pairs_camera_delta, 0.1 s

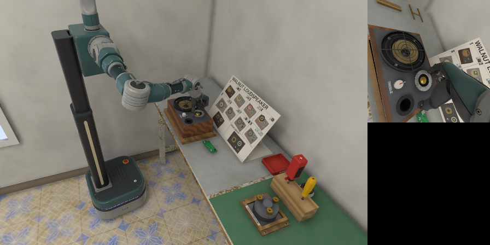R 75 -63 1313, 0 87 49, 50 -43 76, 82, tips 14 -1 124, 23 95 125, 7 95 125, -10 41 66, -21 39 60. Base. Camera 898, 3 -79 -62

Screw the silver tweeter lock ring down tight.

position x=+2 y=-2 z=+9 rotation rx=+4.6 ry=-7.4 rz=-3.7 grip=-1 thumb thumb_x=+0 thumb_y=+0 thumb_z=+0 index index_x=+0 index_y=+0 index_z=+0 middle middle_x=+0 middle_y=+0 middle_z=+0 ring ring_x=+0 ring_y=+0 ring_z=-1 little little_x=-1 little_y=+0 little_z=+0 | base forward=+0 left=+0 turn_left=+0.0
